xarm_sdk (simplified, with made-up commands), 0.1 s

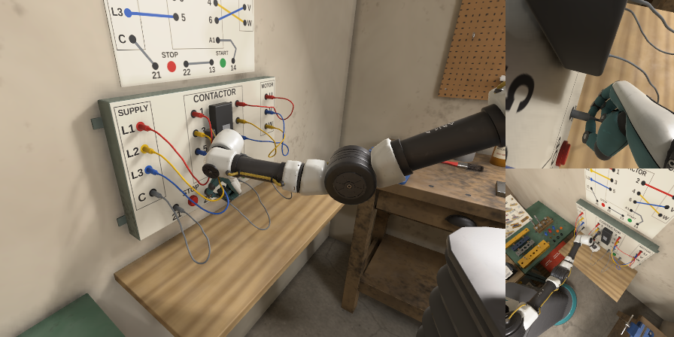R 661 -375 120, 59 16 -79, -42 -78 -47, 0, tips 16 38 105, 19 55 106, 7 45 63, -10 42 56, -22 42 51. Base. Camera 349 306 549, 23 -88 -41, -97 -25 -2
arm.set_servo_cartesian([661.0, -375.1, 120.4, -149.4, -22.8, -41.5])
arm.set_gripper_position(0)
arm.move_thumb(15.6, 37.7, 104.7)
arm.move_index(19.0, 54.5, 106.2)
arm.move_middle(6.8, 44.8, 62.7)
arm.move_ring(-9.7, 42.0, 56.1)
arm.move_little(-21.9, 41.5, 51.0)
base.move(0.0, 0.0, 0.0)

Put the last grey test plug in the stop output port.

arm.set_servo_cartesian([664.4, -376.2, 122.6, -149.2, -23.0, -41.2])
arm.move_thumb(17.6, 39.7, 103.7)
arm.move_index(19.0, 53.5, 105.2)
arm.move_middle(6.8, 43.8, 67.7)
arm.move_ring(-9.7, 42.0, 59.1)
arm.move_little(-20.9, 39.5, 53.0)
base.move(-0.1, 0.1, 0.0)
